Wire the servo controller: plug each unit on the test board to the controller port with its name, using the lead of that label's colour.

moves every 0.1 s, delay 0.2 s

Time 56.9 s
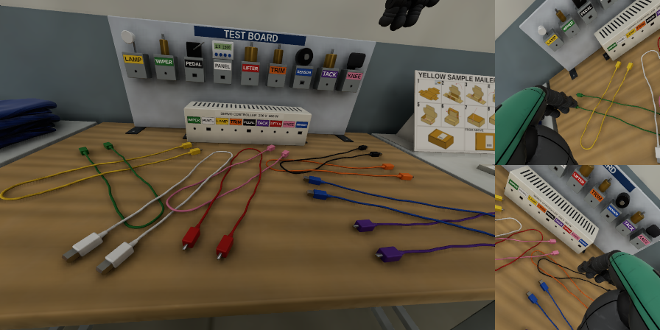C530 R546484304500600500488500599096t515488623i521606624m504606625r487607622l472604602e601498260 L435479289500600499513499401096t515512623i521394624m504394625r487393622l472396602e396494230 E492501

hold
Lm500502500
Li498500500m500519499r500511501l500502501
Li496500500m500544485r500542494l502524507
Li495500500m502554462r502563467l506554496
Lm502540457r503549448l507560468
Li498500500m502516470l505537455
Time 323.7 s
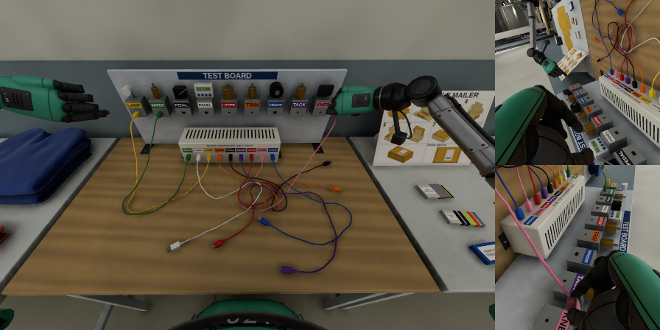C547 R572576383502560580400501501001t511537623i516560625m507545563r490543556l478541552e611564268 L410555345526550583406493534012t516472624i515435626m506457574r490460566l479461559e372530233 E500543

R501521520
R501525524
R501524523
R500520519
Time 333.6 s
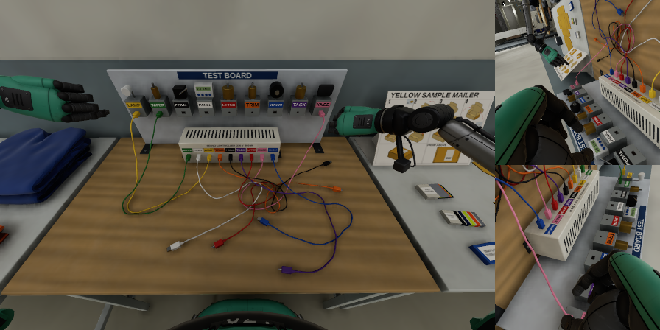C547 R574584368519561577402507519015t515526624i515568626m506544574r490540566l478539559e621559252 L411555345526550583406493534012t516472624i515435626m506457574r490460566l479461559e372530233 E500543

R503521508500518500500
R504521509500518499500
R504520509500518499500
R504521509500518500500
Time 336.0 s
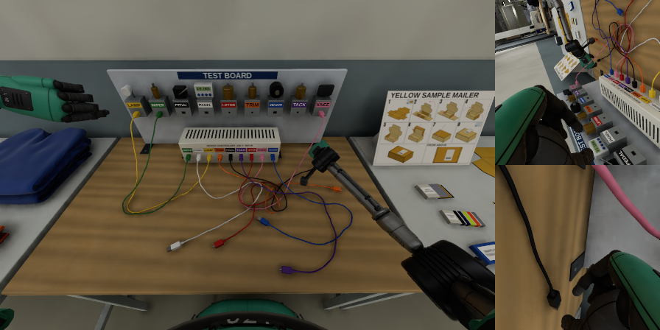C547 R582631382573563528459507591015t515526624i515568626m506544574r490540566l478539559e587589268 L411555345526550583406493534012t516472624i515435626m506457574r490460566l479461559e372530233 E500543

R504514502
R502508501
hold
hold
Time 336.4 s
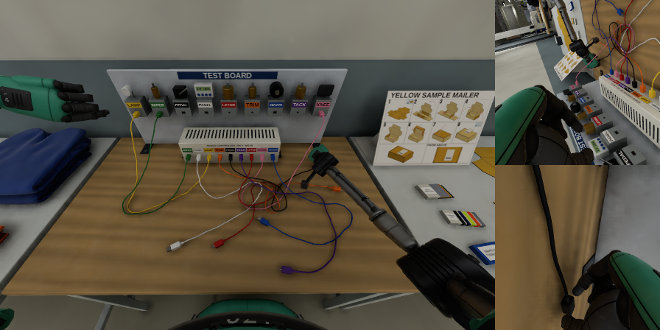C547 R583637383572563529457507590015t515526624i515568626m507544574r490540566l478539559e585590269 L411555345526550583406493534012t516472624i515435626m506457574r490460566l479461559e372530233 E500543

Rt500502500i499497500
Rt500505500i500494500
Ri500494500
Rt500504500i500495500
Rt500501500i500498499
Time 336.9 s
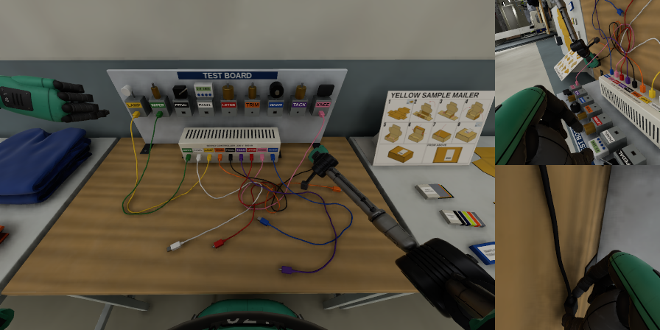C547 R583638383572563530457507590010t515529624i515564626m507544574r490540566l478539559e585590269 L411555345526550583406493534012t516472624i515435626m506457574r490460566l479461559e372530233 E500543

Rt501508498i502490497m500500499r500500499
Rt502517494i503482493m500500497r500500497l501501498
Rt503526490i505475489
Rt503527489i505474488m500500497r500500497l501501497
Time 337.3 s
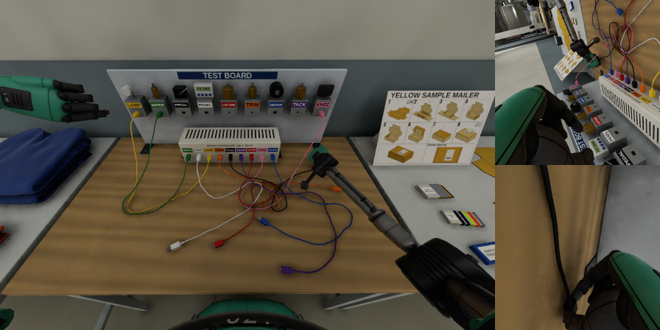C547 R583638383572563530457507590005t515532624i516560625m507544574r490540566l478539559e585590269 L411555345526550583406493534012t516472624i515435626m506457574r490460566l479461559e372530233 E500543

R500499500t503525489m500500497r500500497
R500494499t503524491i505477490m500500497l500500498
R500488499t502521492i504479491m500500497r500500497l500500498
R500483500t502518494i504481493m500500497l500500498
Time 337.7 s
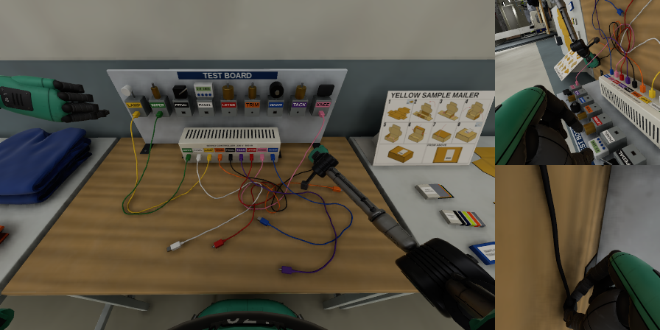C547 R583637383572563530457507590002t515534623i516558625m507544570r491540561l479540556e585590269 L411555345526550583406493534012t516472624i515435626m506457574r490460566l479461559e372530233 E500543

R500481500t502514496i503485495m500500497r500500497l500501498
R501481500t501511497i501488496m500500497l500501498
R501483500t502508498i499491497m500500497r499501498l500501498
R500489500t502506498i499494498
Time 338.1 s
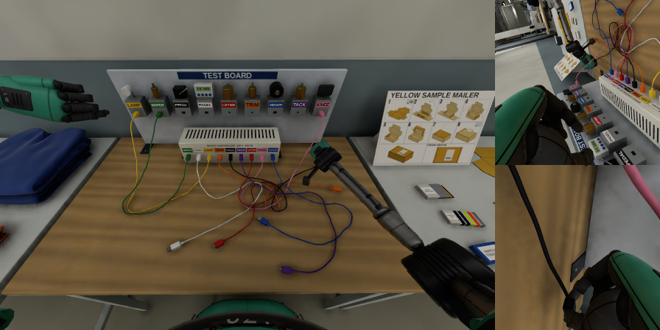C547 R583630383572563530457507590003t515533624i518558625m507544566r491540558l479540553e587589268 L411555345526550583406493534012t516472624i515435626m506457574r490460566l479461559e372530233 E500543

R500496500t502504499i500496499m500501499r499502500
Rt501503499i500497499m500500501l500500501
Rt501504499m500500502r500501502
R500498498t501508498i501493498m500499503r500500502l501499502
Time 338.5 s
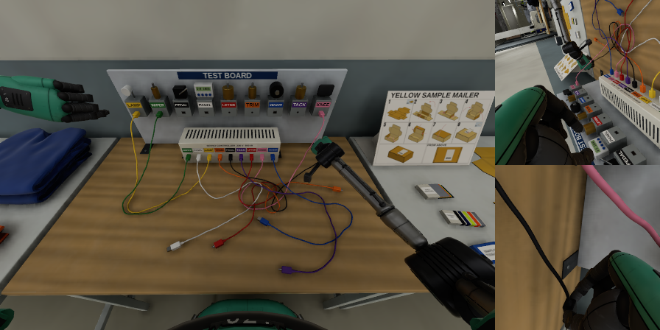C547 R584626383572563530457507590005t516532624i516559625m507545564r490542557l478541552e588588268 L411555345526550583406493534012t516472624i515435626m506457574r490460566l479461559e372530233 E500543

R503492486500497500500t502518494i503482493
R506485472501494500500t503530488i506471486m500500501
R507478460501491500500t504533484i507468482m500501498r500500498l500501499
R506472453500489501500t504534484i507467482l500501498
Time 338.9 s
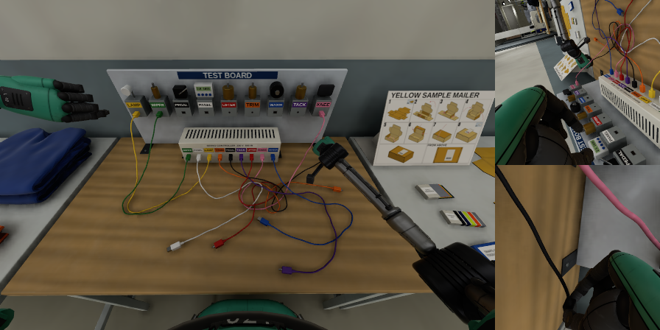C547 R584625381572563531456507589004t516533624i516559625m507544566r490542559l479540554e591588266 L411555345526550583406493534012t516472624i515435626m506457574r490460566l479461559e372530232 E500543

R499468452500487501500m500501498r500501498
R489466456500486500500m500500498r500501498
R479466462500486500500l500501499
R471465468499487501500
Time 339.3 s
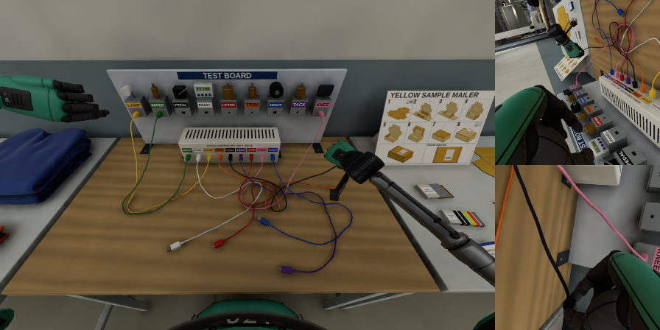C547 R584612361564562545440505579003t516534624i516558625m507545564r490542557l478541552e608582249 L410555345526550583406493534012t516472624i515435626m506457574r490460566l479461559e372530233 E500543

R465466473499487501500e516477495
R460467478500487500500e509484502
R456470484500487500500
R453472490500487501500
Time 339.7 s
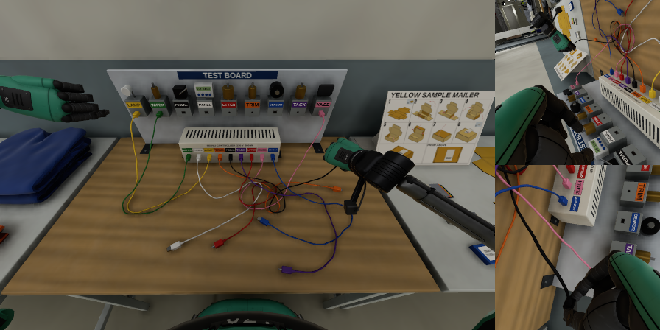C547 R573599349555563555427505568002t516534624i516558625m507545563r490543556l478542551e619570242 L411555345526550583406493534012t516472624i515435626m506457574r490460566l479461559e372530233 E500543

R450477496500487501500
R449479501501487501500
R448481505501487501500
R448483508501487501500
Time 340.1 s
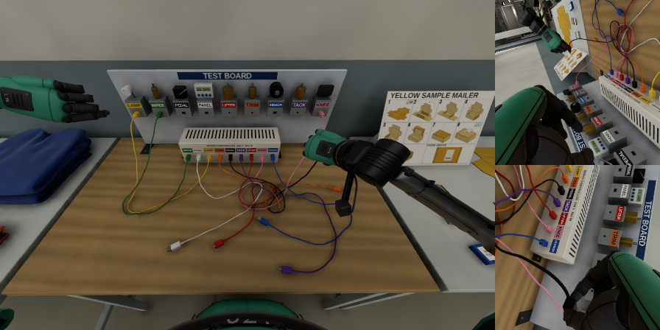C547 R553587345543562565415504552002t516534624i516558625m507545563r490543556l478542551e616572249 L411555345526550583406493534012t516472624i515435626m506457574r490460566l479461559e372530233 E500543

R449485513501487501500
R451487519501487501500
R455491527500487500500
R458494534501487500500
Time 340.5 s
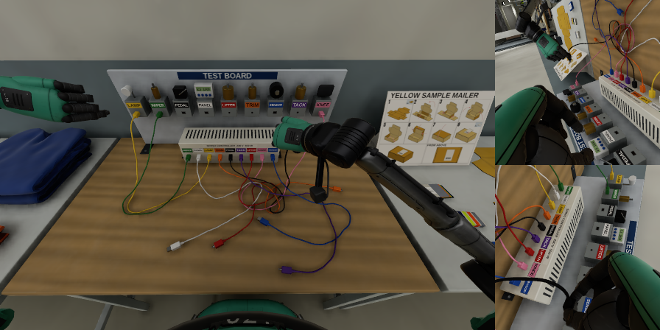C547 R530580348529562573407503535002t516534624i516558625m507545563r490543556l478542551e604579264 L411555345526550583406493534012t516472624i515435626m506457574r490460566l479461559e372530233 E500543

R461496538501488501500
R464498541501488502500
R465499542501488502500
R467499541501488501500
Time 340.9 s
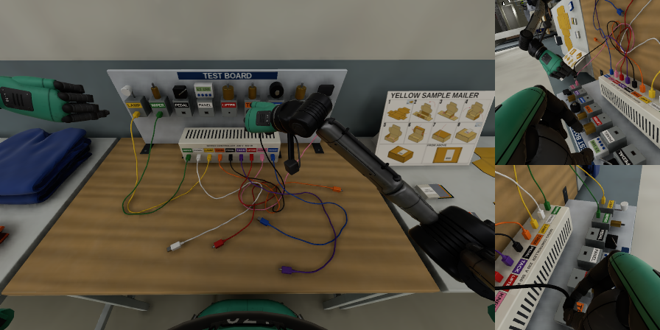C547 R510577362516561578402503518002t516534624i516558625m507545563r490543556l478542551e590578278 L411555345526550583406493534012t516472624i515435626m506457574r490460566l479461559e372530233 E500543

R471499536501489501500
R477499529501492501500
R487500517501496501500
R497500506
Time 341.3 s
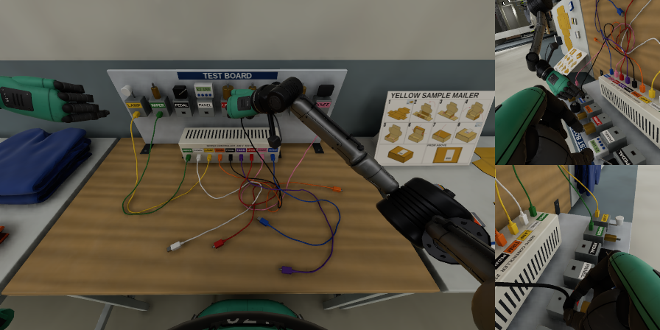C547 R494576380500560580400502499002t516534624i516558625m507545563r490543556l478542551e577572289 L411555345526550583406493534012t516472624i515435626m506457574r490460566l479461559e372530233 E500543

hold
R502500500500500501500
hold
hold
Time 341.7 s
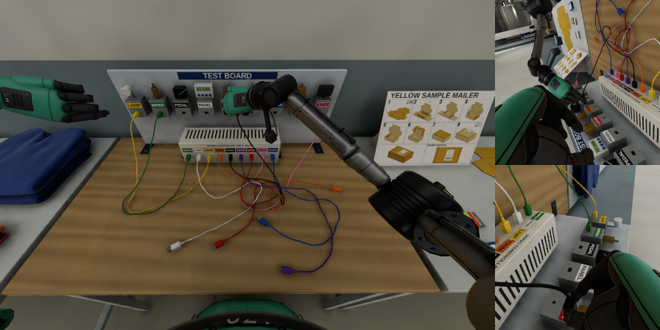C547 R492576383498560580400502497002t516534624i516558625m507545563r490543556l478542551e573570292 L410555345526550583406493534012t516472624i515435626m506457574r490460566l479461559e372530233 E500543

hold
hold
B500502500
B500509500
B500519500
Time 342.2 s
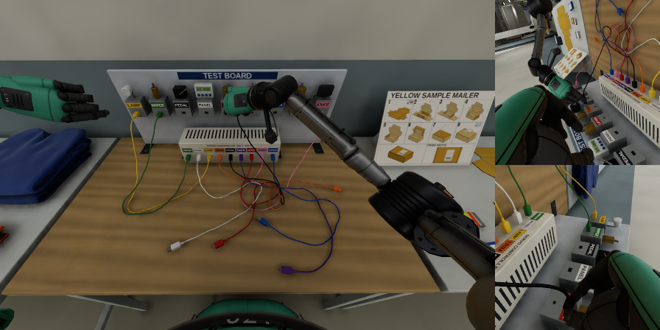C547 R492576383498560580400501497002t516534624i516558625m507545563r490543556l478542551e573570292 L411555345526550583406493534012t516472624i515435626m506457574r490460566l479461559e372530233 E500543

B500529500
B500537500
B501544500
B501549499
